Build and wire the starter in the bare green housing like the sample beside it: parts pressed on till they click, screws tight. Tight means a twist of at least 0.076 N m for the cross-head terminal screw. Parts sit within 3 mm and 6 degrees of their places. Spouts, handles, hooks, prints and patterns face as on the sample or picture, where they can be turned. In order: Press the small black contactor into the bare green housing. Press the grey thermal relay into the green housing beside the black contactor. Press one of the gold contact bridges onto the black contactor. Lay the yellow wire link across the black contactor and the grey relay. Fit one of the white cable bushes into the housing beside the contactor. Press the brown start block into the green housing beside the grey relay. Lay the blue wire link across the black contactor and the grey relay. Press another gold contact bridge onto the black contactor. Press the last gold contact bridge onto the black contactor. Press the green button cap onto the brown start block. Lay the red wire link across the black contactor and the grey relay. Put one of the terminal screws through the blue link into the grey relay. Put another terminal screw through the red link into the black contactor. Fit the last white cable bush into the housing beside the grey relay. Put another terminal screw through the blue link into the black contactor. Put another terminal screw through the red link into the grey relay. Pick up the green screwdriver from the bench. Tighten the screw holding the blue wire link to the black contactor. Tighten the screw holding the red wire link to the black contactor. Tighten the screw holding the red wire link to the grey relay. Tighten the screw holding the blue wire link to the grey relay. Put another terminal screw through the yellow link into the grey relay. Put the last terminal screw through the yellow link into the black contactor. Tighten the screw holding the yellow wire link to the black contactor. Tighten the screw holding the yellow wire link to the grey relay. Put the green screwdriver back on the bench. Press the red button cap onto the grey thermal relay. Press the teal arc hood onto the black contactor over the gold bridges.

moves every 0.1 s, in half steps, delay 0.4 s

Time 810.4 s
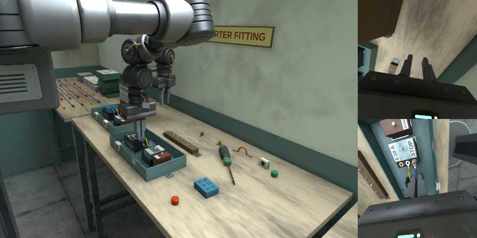C522 R471596442500600501420500440004e512499406 L487588520500600500565500576026e436487534

R500504500
hold
hold
hold
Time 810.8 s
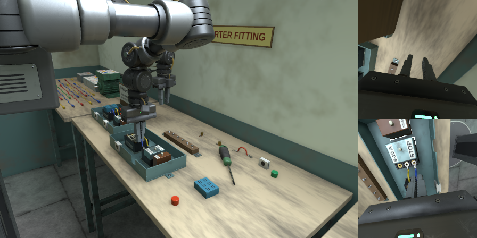C522 R471598442500600500420500440004e511501406 L487588520500600500565500576026e436487534

R500500500500500500510
R500500500500500500505
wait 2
R500494500
R501486498
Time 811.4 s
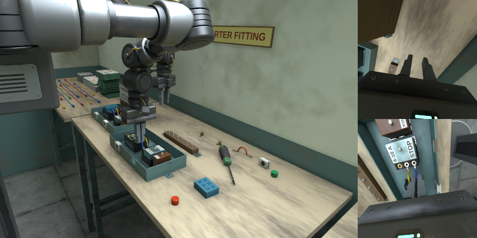C522 R471599442500600501420500440004e511501406 L487588520500600500565500576026e436487534

R501470498
R502452501
R513442504498490499500
R531448509497476497500
